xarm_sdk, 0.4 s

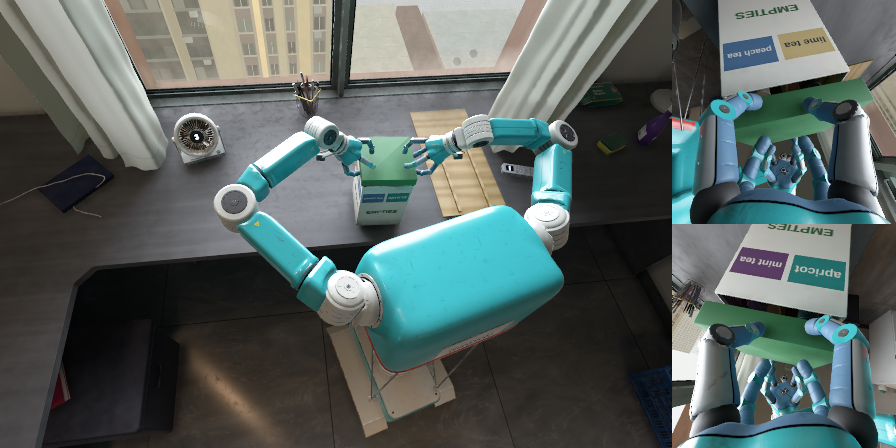R 406 -94 1045, 36 56 -75, -59 76 28, 54, tips 0 -36 123, 38 0 123, 0 32 122, -31 0 122. L 450 41 1045, -1 -64 -77, 92 29 -26, 55, tips 0 36 123, 39 0 123, 0 -32 123, -33 0 123. Base. Camera -191 412 1930, 45 -21 -87, -35 -93 4
right.set_servo_cartesian([405.9, -94.3, 1045.2, 159.5, 37.1, -155.0])
right.set_gripper_position(363)
right.move_thumb(0.0, -35.6, 122.7)
right.move_index(38.4, 0.0, 122.8)
right.move_middle(0.0, 31.7, 122.4)
right.move_ring(-31.3, 0.0, 122.3)
left.set_servo_cartesian([450.0, 40.9, 1044.7, -161.2, 36.1, 119.0])
left.set_gripper_position(368)
left.move_thumb(0.0, 35.8, 123.0)
left.move_index(39.4, 0.0, 123.3)
left.move_middle(0.0, -32.3, 122.7)
left.move_ring(-32.7, 0.0, 122.9)
base.move(0.0, 0.0, 0.0)

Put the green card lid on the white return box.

right.set_servo_cartesian([406.5, -92.2, 1042.9, 158.2, 37.2, -155.4])
right.set_gripper_position(312)
right.move_thumb(0.0, -32.2, 122.6)
right.move_index(31.1, 0.0, 121.9)
right.move_middle(0.0, 29.1, 121.8)
right.move_ring(-29.1, 0.0, 121.7)
left.set_servo_cartesian([447.6, 35.6, 1043.6, -160.4, 35.8, 119.4])
left.set_gripper_position(315)
left.move_thumb(0.0, 31.7, 121.9)
left.move_index(32.1, 0.0, 122.3)
left.move_middle(0.0, -28.6, 122.1)
left.move_ring(-28.7, 0.0, 122.3)
base.move(-0.2, 0.0, 0.0)
